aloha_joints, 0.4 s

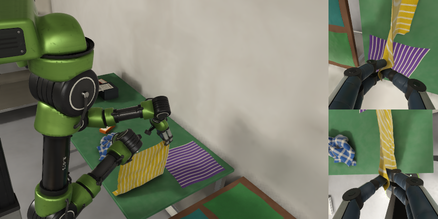R joints -22 -19 122 46 -72 106, 372 -4 217, 22 24 -94, 0 -97 -25, 0, tips 0 -2 145, 12 5 147, -12 3 146. L joints -28 21 82 -33 -102 -60, 605 -1 218, 32 -21 -92, -1 98 -22, 0, tips 0 3 143, 12 -2 146, -12 -1 147. Torso joints 842. Base. Camera -121 -848 1071, 54 66 -52, 80 -59 9
[-0.495, 0.371, 1.432, -0.569, -1.774, -1.044, 0.00, 0.000, 0.003, 0.143, 0.012, -0.002, 0.146, -0.012, -0.001, 0.147, -0.376, -0.325, 2.134, 0.811, -1.256, 1.853, 0.00, 0.000, -0.002, 0.145, 0.012, 0.005, 0.147, -0.012, 0.003, 0.146, 0.842, 0.000, 0.000, 0.000]

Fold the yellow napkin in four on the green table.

[-0.557, 0.428, 1.269, -0.603, -1.747, -0.960, 0.00, 0.000, -0.022, 0.127, 0.012, 0.018, 0.134, -0.012, 0.022, 0.132, -0.311, -0.334, 2.088, 0.801, -1.298, 1.784, 0.00, 0.000, 0.026, 0.126, 0.012, -0.020, 0.133, -0.012, -0.019, 0.134, 0.842, 0.000, 0.000, 0.000]
